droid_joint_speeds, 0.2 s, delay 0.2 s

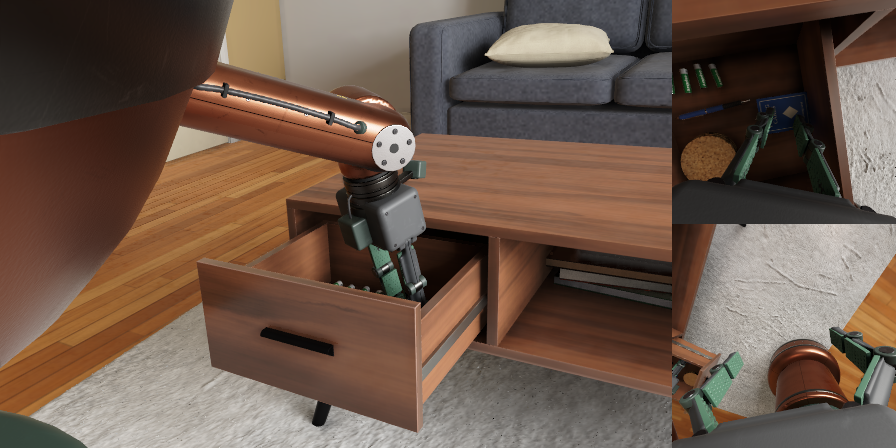R joints 65 30 -65 115 62 -100 91, 509 7 659, 0 0 -100, 0 -100 0, 138. L joints -1 26 3 79 23 -55 14, 415 559 323, 24 10 -97, 34 -94 -1, 36. Torso joints 228. Camera 177 -156 713, 19 92 -33, 97 -23 -6

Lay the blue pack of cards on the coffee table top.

[0.00, 0.00, 0.00, 0.00, 0.00, 0.00, 0.00, 0.00, 0.12, 0.47, -0.38, -0.19, 0.92, 0.15, -1.47, 0.41, 0.000]
